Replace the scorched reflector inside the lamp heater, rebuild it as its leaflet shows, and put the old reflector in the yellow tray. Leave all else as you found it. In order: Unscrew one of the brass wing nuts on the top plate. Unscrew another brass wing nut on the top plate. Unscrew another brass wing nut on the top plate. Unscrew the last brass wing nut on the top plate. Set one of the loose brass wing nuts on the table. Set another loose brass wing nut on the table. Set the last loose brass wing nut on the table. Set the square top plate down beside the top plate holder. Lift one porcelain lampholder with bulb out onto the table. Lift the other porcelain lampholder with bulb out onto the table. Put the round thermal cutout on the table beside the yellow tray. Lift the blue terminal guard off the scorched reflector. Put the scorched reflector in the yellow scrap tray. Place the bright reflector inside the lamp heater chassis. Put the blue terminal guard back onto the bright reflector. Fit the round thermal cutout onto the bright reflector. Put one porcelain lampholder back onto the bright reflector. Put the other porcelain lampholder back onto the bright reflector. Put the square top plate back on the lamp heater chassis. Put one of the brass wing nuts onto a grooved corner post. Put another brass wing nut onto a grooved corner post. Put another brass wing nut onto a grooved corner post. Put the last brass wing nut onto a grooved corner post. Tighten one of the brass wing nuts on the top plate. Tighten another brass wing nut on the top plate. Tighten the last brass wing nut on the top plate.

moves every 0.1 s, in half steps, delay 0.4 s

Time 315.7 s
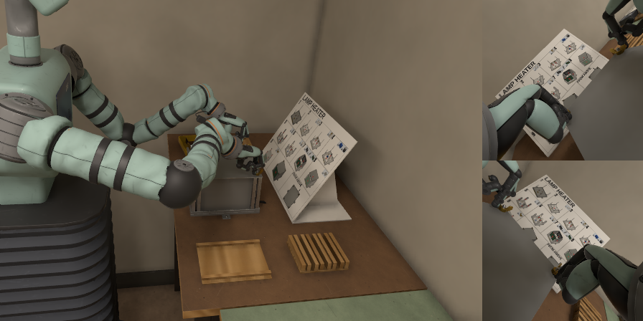C527 R519640506523596517589472536000t518537568i514541605m505536563e475599417 L510640553526596492404527501000t518463567i516465602m505463562e414644561

R493496510i500497499 L499498506i499494503
Ri500498499 Li499493503
Ri500499500 Li498492503
hold
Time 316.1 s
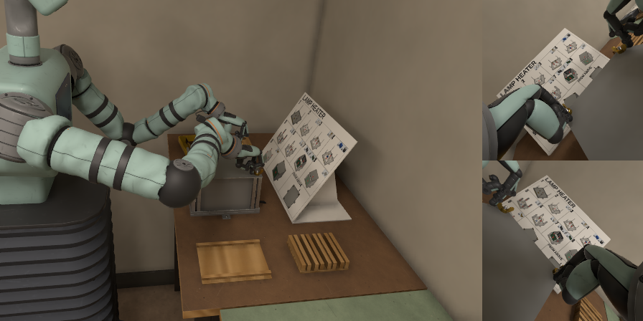C527 R519640507523596517589472537000t518537567i515536603m505536563e475599417 L509640554526596493404527501000t518463567i516467602m505463562e414644562

Ri500499500 Li498491503
Li498490503
Li498489504
hold
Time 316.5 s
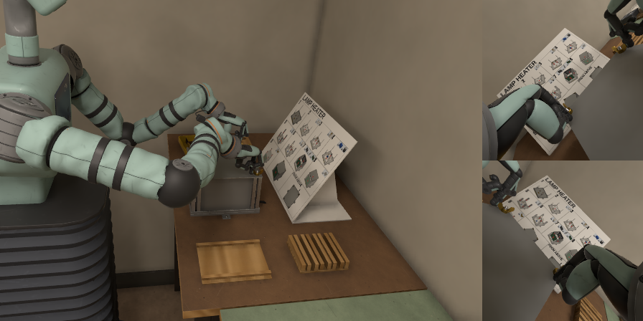C527 R518640507523596517589472536000t518537568i515536603m505536563e475599418 L509640554526596493404527501000t518463567i516466602m505463562e414643562

L502498505i498488504
R496496514 L503498508
R497496516i500501500 L504498511i497486505
Li497485505
hold
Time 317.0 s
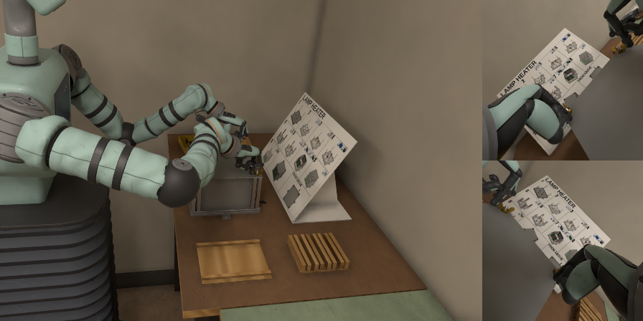C527 R518640507523596517589472536000t518537568i515536603m505536563e475599418 L509640554526596493404527501000t518463567i515466602m505463562e414643562

Ri499503501 Li497484505
Ri499504501 Li497482505
Ri499505502 Li496481505
Li496480505
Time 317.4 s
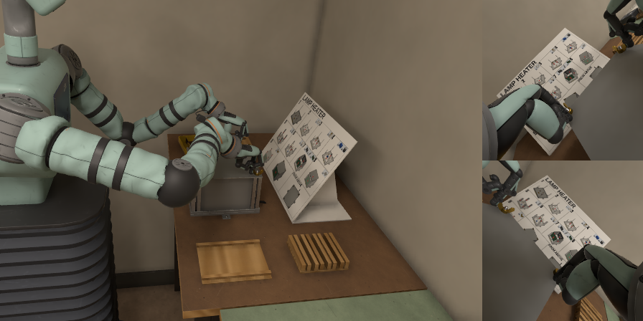C527 R519640507523596517589472536000t518536568i515535603m505536563e475599419 L510640554526596493404526501000t518463567i516466602m505463562e414643562

Li496479505
Ri499506502 Li496478505
R498498510i499507502 L504498506i496478505
R497498503i498508502 L500498500i496477505
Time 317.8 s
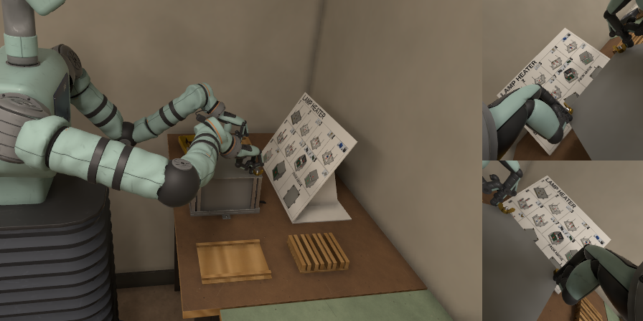C527 R518640508523596517589472536000t518536568i515536603m505536563e475599419 L509640554526596493404526501000t518463567i515466602m505463562e414643562

R497496497i499507502 L497496497i496477505
R500492491i499507502 L500494491
R503482488i499507502 L501482487i496478504
R502460490 L504456486
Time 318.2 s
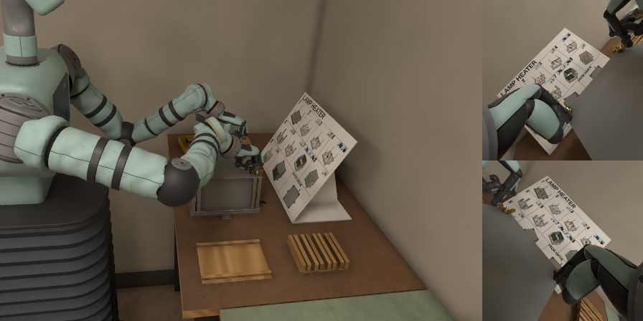C527 R518640508523596517589472537000t518537568i515537603m505536563e475600419 L509640554526596493404526501000t518463567i515465603m505463562e414643562

R496440485i500501500e507464485 L495434496
R483428470i500498499e505456469 L476426515i499494501
R463426455e500458452 L451424535i501509499
R449434438e493462438 L431434550i502512498
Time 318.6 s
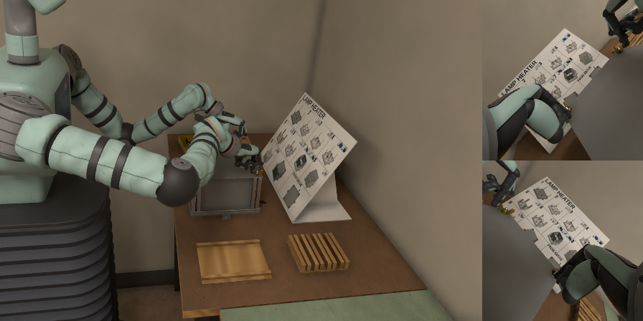C527 R518638507523596517589472537000t518537568i514541605m505536563e475599416 L508639554526596493404526501000t518463567i514460605m505463562e414644561

R444446429i500501500 L424446558i502510498e484494536
R448454430i500501500 L429454556i501506499
R459464444i500501500 L445464543i501505499
R480482471i500501500 L472480523i500504499
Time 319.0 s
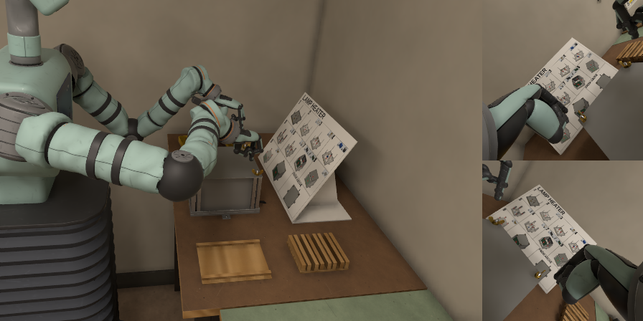C527 R515625500523596517589472537000t518537567i515539604m505536563e476590409 L504624556527596493404527501000t518463567i512446608m505463562e418640564

Ri500501500
hold
Ri500501500 L498498499
Lt499500501i500499500
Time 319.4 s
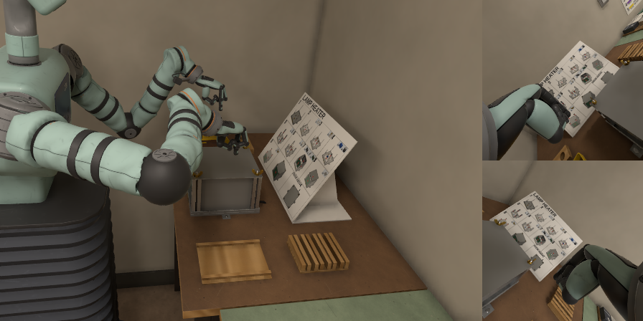C527 R504615486524596518588471537000t518537567i515538604m505536563e473583395 L489614568527596493404527501000t518463567i514457606m505463562e413638573

Lt499500511i499489503m500500507
Ri500501500 Lt497512530i500472504m499495523
Lt496535536i501460502m498473539
Lt496545525i503461497m498454535
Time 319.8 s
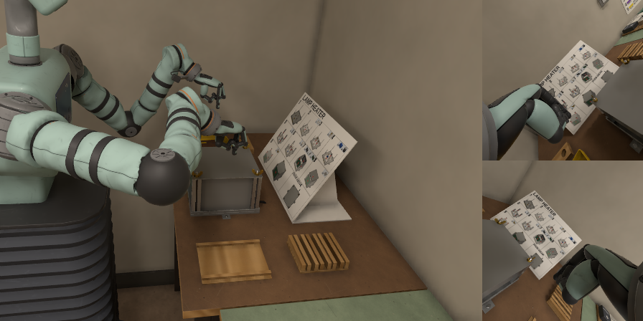C527 R504614485523596517589472537000t518537567i515537604m505536563e472583394 L489614569527596493404527501000t518463567i514459605m505463562e413638574

Li504475496m499456520
Lt499520500m500469505
Lt500509499m501485500
Lt500504499
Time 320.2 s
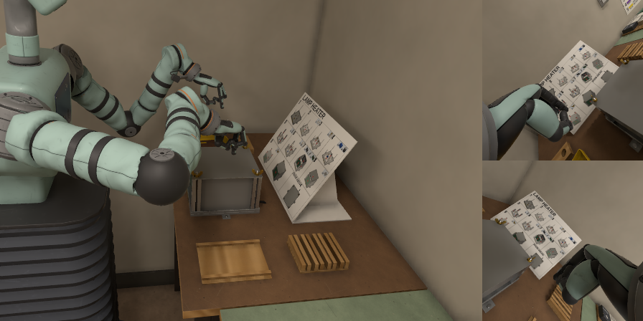C527 R504614485523596517589472537000t518537568i515537603m505536563e472583394 L488614569527596493404527501012t515472594i514436608m504459585e413638574

hold
Rt500501501i499502501
Rt499500511i499512503m500500506
Rt498488530i499530505m499508524
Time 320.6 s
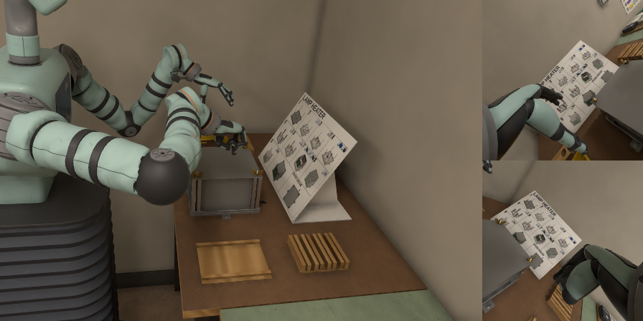C527 R504614485523596517589472537000t518537568i515537603m505536563e472583394 L488614569527596493404527501081t513509604i518411604m503413606e413638574

Rt496465536i502543502m498531539
Rt496455525i503539499m499551535
Rt497464509i504527496m499541520
Rt499480499m500526503
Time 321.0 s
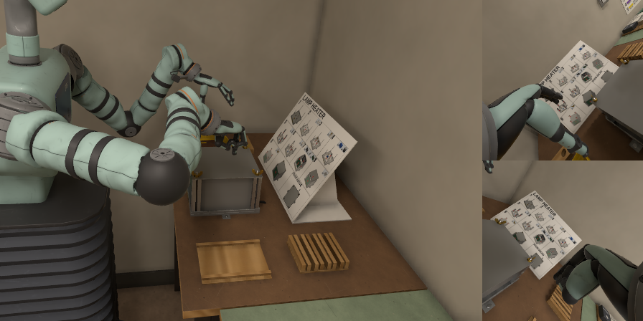C527 R504614485523596517589472537000t518537569i515540604m505536564e472583394 L488614569527596493404527501081t513510603i518411604m504410606e413638574

Rt500491498i501506498m500511499
Rt500496499
Rm500504500
hold
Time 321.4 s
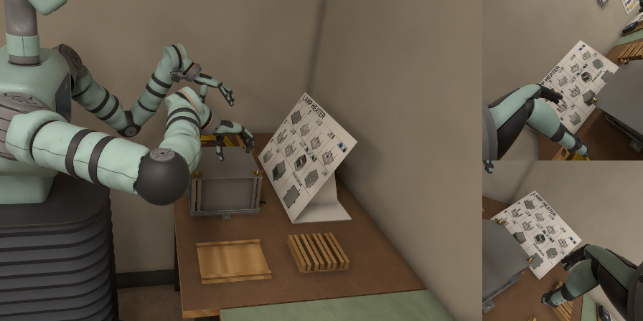C527 R504614485523596517589472537070t513498605i517583606m503578606e472583394 L488614569527596493404527501081t513510603i518411604m504410606e413638574

hold
hold
hold
hold
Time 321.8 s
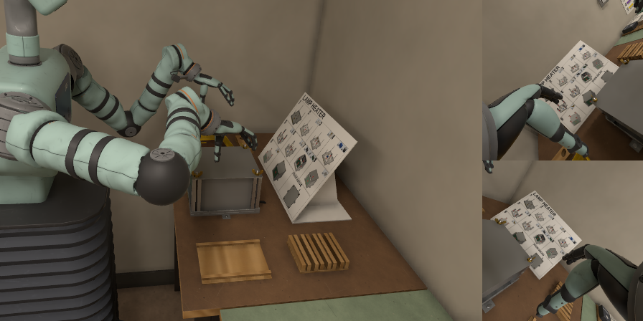C527 R504614485523596517589472537080t513490603i518588605m503589605e472583394 L488614569527596493404527501081t513510603i518411604m504410606e413638574

hold
hold
hold
hold
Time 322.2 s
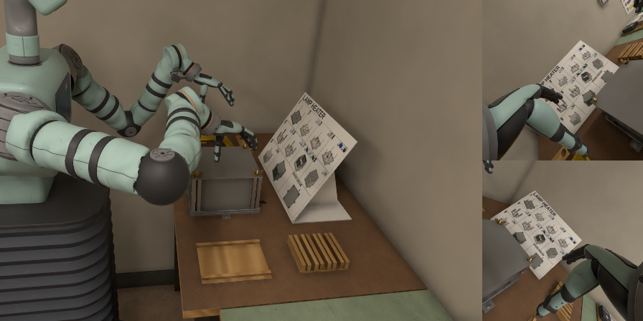C527 R504614485523596517589472537080t513490603i518588605m503590605e472583394 L488614569527596493404527501081t513510603i518411604m504410606e413638574

hold
hold
hold
hold
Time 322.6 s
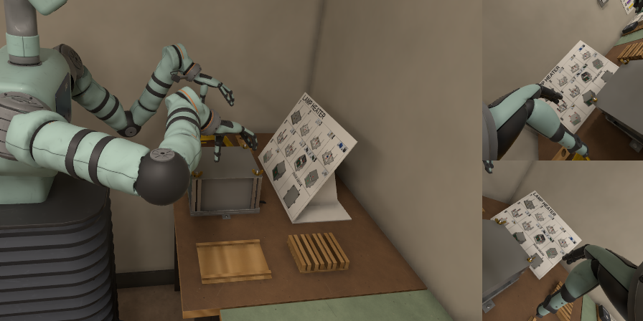C527 R504614485523596517589472537080t513490603i518588605m503590605e472583394 L488614569527596493404527501081t513510603i518411604m504410606e413638574

done
